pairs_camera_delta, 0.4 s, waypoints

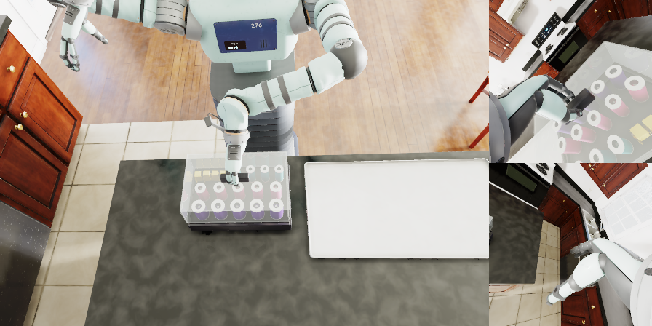R -371 -263 845, 10 47 88, -58 75 -34, 81, tips 13 -10 103, 18 89 104, 3 90 105. L -29 38 971, 6 54 84, 4 -84 54, 13, tips 13 -26 104, 18 -53 105, 4 -52 105. Base. Camera 1046, -10 -47 -88

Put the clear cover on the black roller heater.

R: position x=+0 y=-1 z=+0 rotation rx=-0.1 ry=+0.0 rz=+0.0 | L: position x=+3 y=+6 z=+19 rotation rx=+0.4 ry=-1.1 rz=-0.4 grip=-13 thumb thumb_x=+1 thumb_y=-12 thumb_z=-4 index index_x=-1 index_y=+6 index_z=-2 middle middle_x=+0 middle_y=+7 middle_z=-3 | base forward=+0 left=+0 turn_left=+0.0
